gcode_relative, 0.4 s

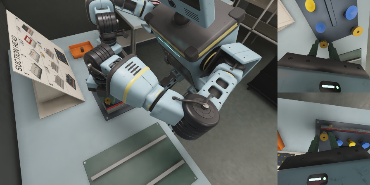R 441 -97 88, 0 -1 -100, -33 94 -1, 32. L 539 95 89, 0 1 -100, -80 60 0, 32. Base. Camera 627 440 589, -34 -50 -79, -86 50 6

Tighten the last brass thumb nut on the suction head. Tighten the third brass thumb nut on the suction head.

T1 G91 G1 X-0.2 Y-0.6 Z-0.1 A0.4 B0.2 C48.1 S32.4
T2 G91 G1 X0.3 Y-0.1 Z-0.5 A0.0 B-0.1 C47.8 S32.4
